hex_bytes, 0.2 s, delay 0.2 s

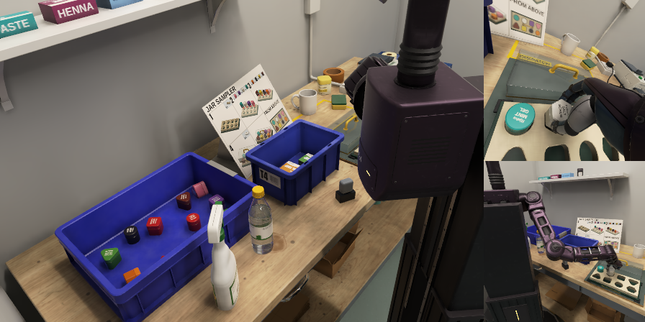R 425 770 1233, -21 98 -5, -27 0 96, 36, tips 12 14 104, 20 62 105, 5 62 105, -9 35 47, -18 35 43. Base. Camera 846, -5 57 82, 100 9 0

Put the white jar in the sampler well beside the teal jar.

7F77FC83F800800800BC3800800800800800800800800800800800800800800800800800800
